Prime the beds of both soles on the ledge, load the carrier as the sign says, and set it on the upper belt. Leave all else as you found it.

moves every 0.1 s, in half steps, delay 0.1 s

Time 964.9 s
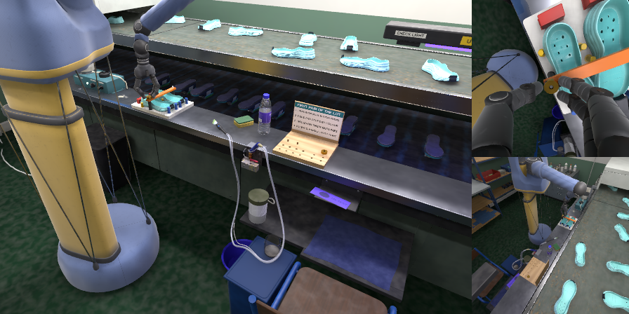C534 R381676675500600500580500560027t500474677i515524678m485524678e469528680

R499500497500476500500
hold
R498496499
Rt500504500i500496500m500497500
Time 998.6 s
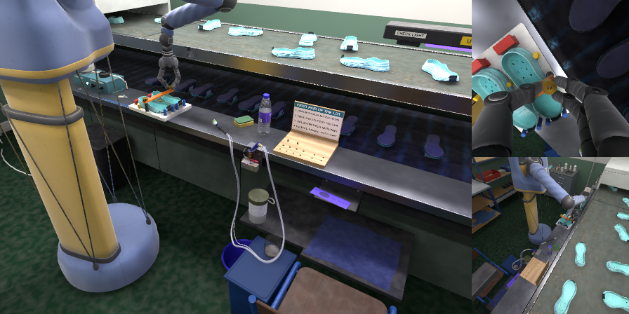C534 R408675711500600500595500533017t500474676i515515678m485513678e489548654

R496500498
hold
hold
hold
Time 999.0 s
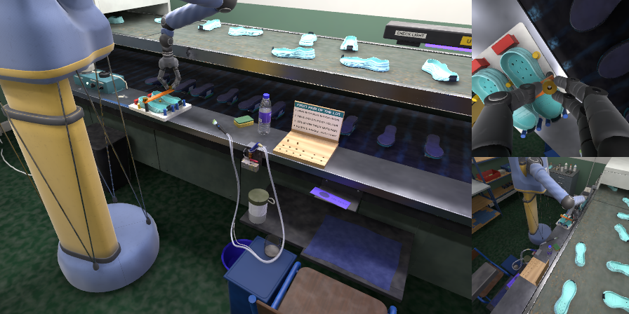C534 R408676711500600500595500532017t500475676i515515678m485513678e488549654

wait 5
R494496499500510500500
R489496499498528499500
R488496501498558499500
R491496500500584500500i500492497
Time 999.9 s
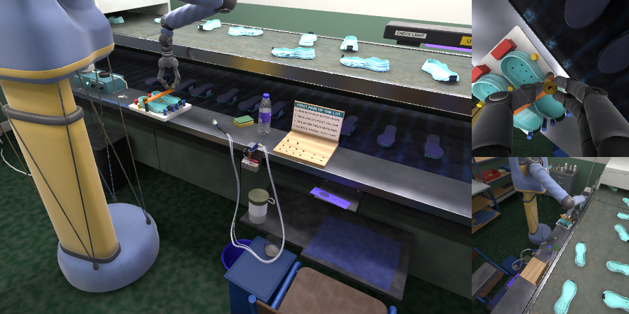C534 R407676711500600500598500519017t500476676i515516678m485516679e488549654

R493496501500598500500m500492497
R496498500500602500500t500503499m500491497
R495498502500602500500
R495498502500602500500e502520488
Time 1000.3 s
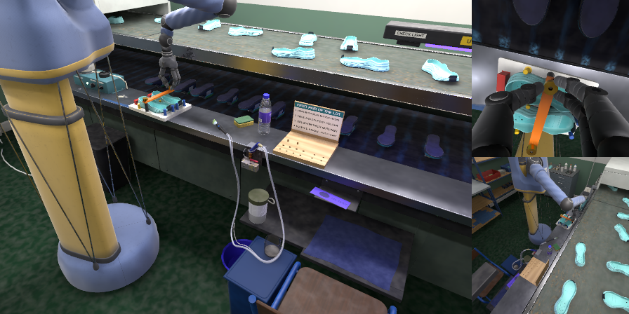C534 R407676711500600500587500451016t500477675i515516678m485516679e488554652

R495498502500602500500
R496496503500602500500
R496498503500602500500
R496498503500602500500
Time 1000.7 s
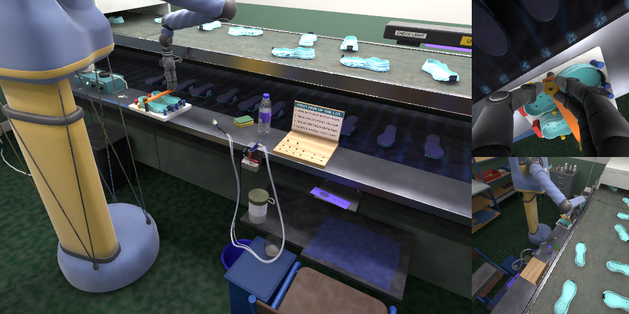C534 R407676711500600499532499405016t500477675i515516678m485516679e488558650

R498496504500602500500m500491497e500520487
R498496504500604500500
R498496504500602500500
R499498502501602498500e501514489
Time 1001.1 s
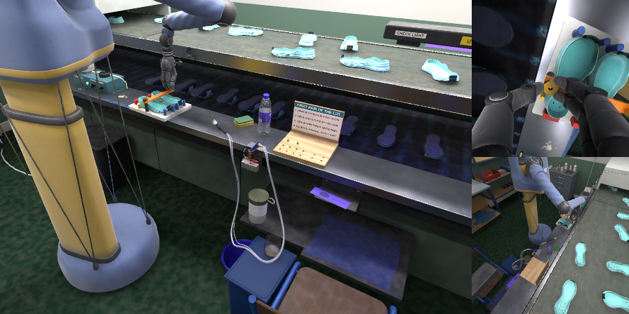C534 R407676711499600499460499409016t500477675i515516678m485516679e488563647

R499496502501604498500
R499496502500602500500
R502498501500600500500
R502496501500600500500i500493497
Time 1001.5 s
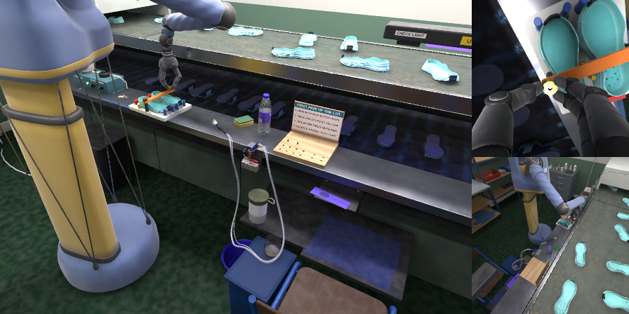C534 R407676711499600500409499459016t500476675i515515678m485515679e487566645

R502496501500600500500
R501498498500600500500e500510491
R501496498498598499500e501500498
R501496498498594499500e503484506
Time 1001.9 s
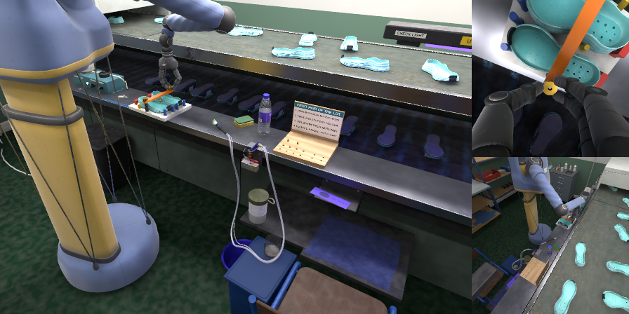C534 R407676711499600500404499529016t500476675i515515678m485515679e487570643

R499498497500592500500
R499496497500592500500e502502496
R500496496498594499500
R498498495498596499500e499504497
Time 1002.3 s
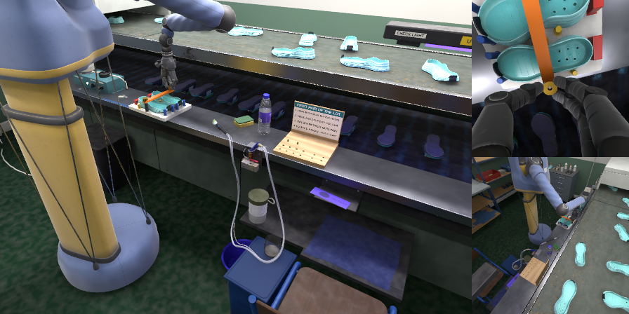C534 R407676711500600501443500582016t500476676i515514678m485515679e487569644

R498498495500594500500e502486505
R497496496500592500500i500494498
R497496494499570502500e501500498
R497498494499536502500
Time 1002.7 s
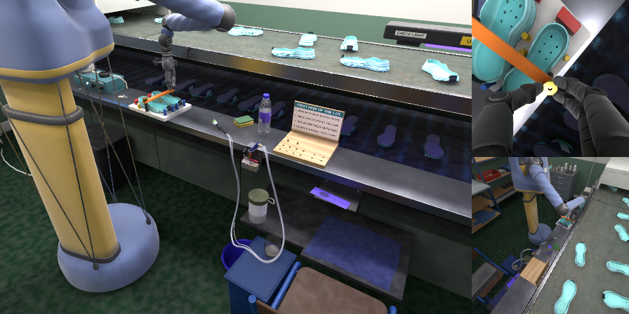C534 R407676711500600500506500600016t500476676i515515678m485515679e487568644

Rt500503499m500491496
hold
hold
R497498494498488499500t500502500i500497499m500495499e501482510
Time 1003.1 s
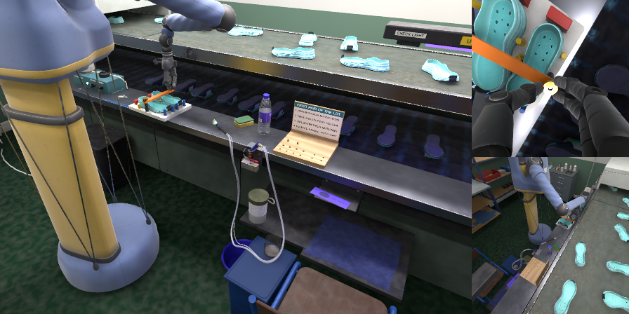C534 R407676711500600501515500599017t500476675i515515678m485516678e487568644

R498498492498472499500t500501500i500500501m500500501e504464518
R498496492498442499500t500498500i500501500m500501500
R499496493500414500500t500496500i500502500m500502500e504476509
R500496496500400500500i500502499m500502499
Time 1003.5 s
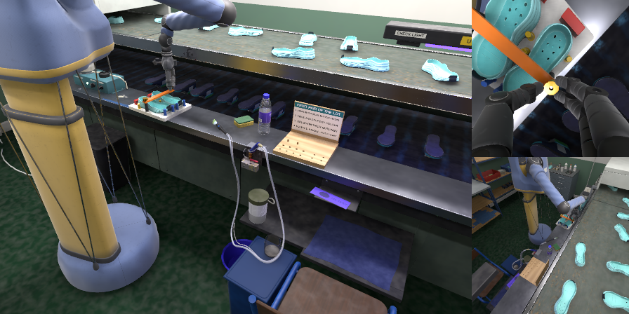C534 R407676710500600500486500599020t500476676i515518679m485519679e488563647

R499496497500398500500t500499500
R498496499500398500500t500503500e504476509
R498496499501398498500t500504500i500499499
R498496499501398498500
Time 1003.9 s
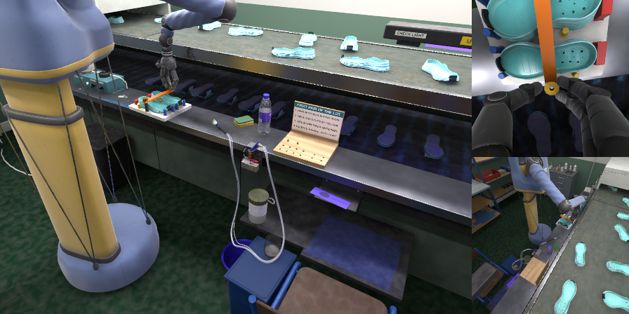C534 R408676710500600500423500564023t500475676i515520678m485521679e488559649

R498496499500400500500
R500496500500400500500e503478506
R499496502500400500500m500498499
R497498501500400500500
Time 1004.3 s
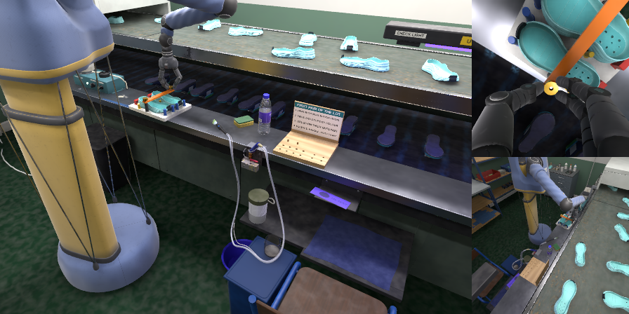C534 R408675711500600501400501495021t500477676i515519678m485521679e489554651

R496498500500400500500e502480508
R497496501502398501500
R496496500502400501500
R496498500500400500500e499478511
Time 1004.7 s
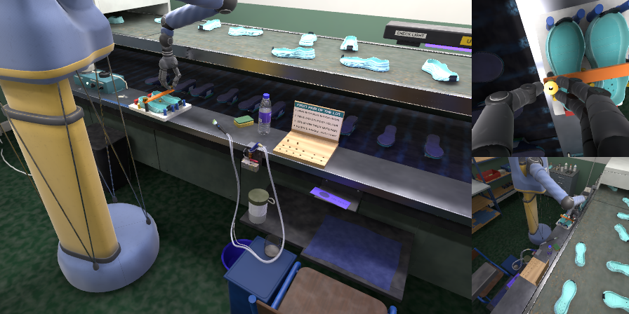C534 R408676711500600501429500429021t500476676i515519678m485520678e489550653

R496498500501400498500
R496498500503400499500m500500501e498474512
R496496498500400500500t500502499
R496496498500406500500i500499500
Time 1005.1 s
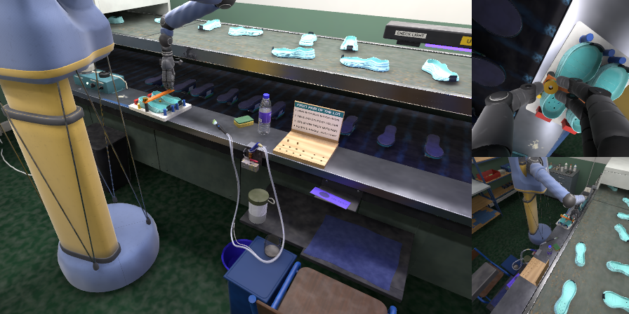C534 R407676711500600501495501400021t500476676i515520678m485520679e488545656

R496496498500410500500e502494501
R497498496500408500500
R497498496500402500500
R496498498502400501500
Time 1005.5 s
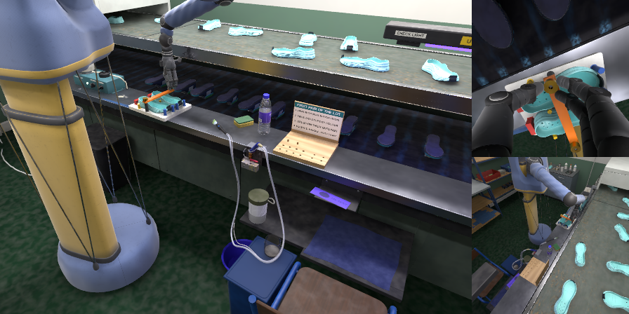C534 R407675711499600500559500419021t500477675i515520678m485520679e487542658

R495498497502400501500e491474516
R496498495500400500500
R497498496500400500500
R499500497500400500500i500497499
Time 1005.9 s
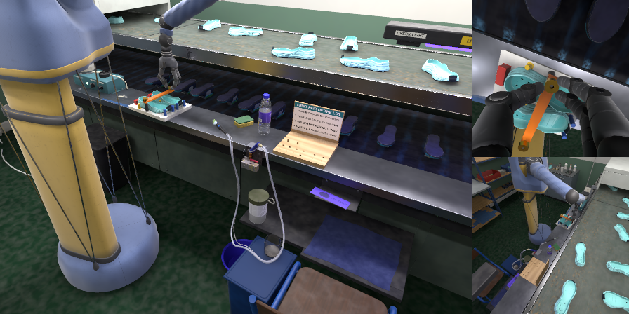C534 R407676711499600499598500480021t500477675i515522679m485520679e486536661

R496500498500400500500i500496499
R497500496500408500500i500496499e491474516
R497498496500444500500i500496499
R496498498502480501500t500500501i500495499
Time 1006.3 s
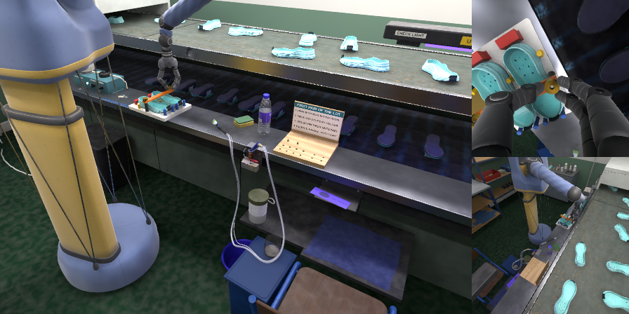C534 R407676710500600499589501546021t500477675i515521678m485520679e484531665

Rm500500499
hold
R496498498500504500500t500503501i500498499m500498499
R496498500500514500500t500504501i500499500m500499500
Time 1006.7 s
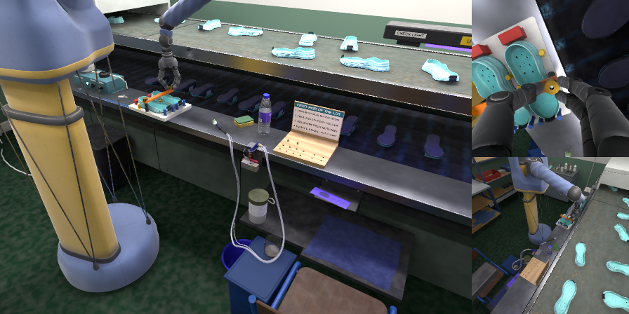C534 R407676710500600500587501549021t500477676i515521678m485520678e484530665

R497496501501532498500t500500499i500498499m500498499
R497496501501562498500t500502498i500495498m500495498
R497498501500586500500t500505497i500493498m500493498
R497498501500598500500t500506498m500494498e509528484
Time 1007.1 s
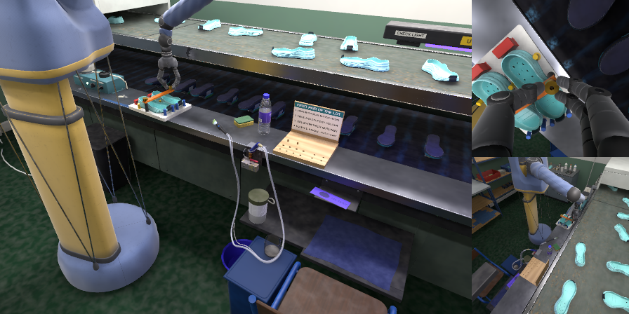C534 R407676711500600500598500518018t500478676i515519678m485519678e484532664

R497498501498600499500
R497498501498600499500t500506498
R497498501500602500500
R497498501500600500500e507526483
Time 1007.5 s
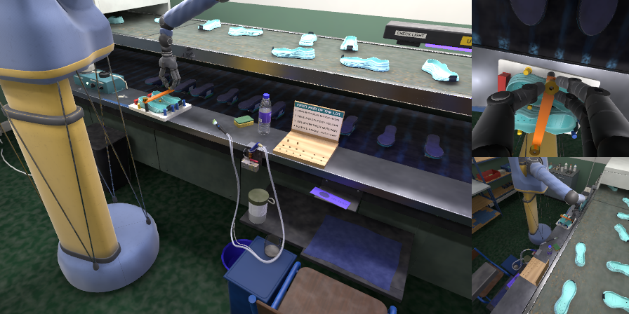C534 R407676711500600499585500448017t500479676i515518678m485518678e486538661

R500498500500600500500
R500498500500602500500
R498498499500602500500
R500498500500600500500e502524488
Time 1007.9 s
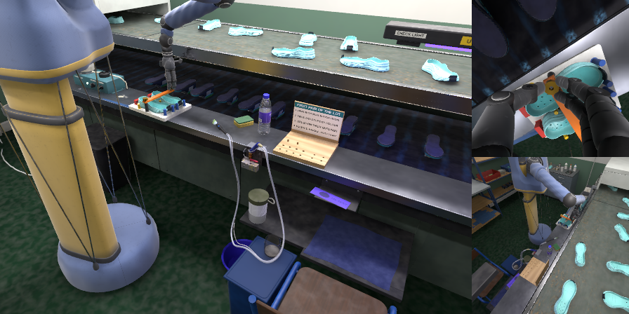C534 R407676711499600500528500404017t500479676i515518678m485518678e487544657

R498498499498600499500
R498496499498600499500
R498498499500602500500
R499498497500600500500e505522482
